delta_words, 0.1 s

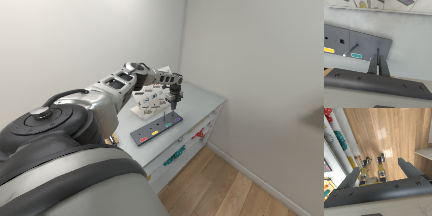R 352 161 15, 0 100 0, 65 0 -76, 110. L 79 458 586, 0 100 0, 80 1 60, 7. Base. Head 49 38. Camera 552, 0 62 79, 100 0 0

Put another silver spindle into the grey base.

R right 0 L down 5 tipaway 0 close 7 B500500500
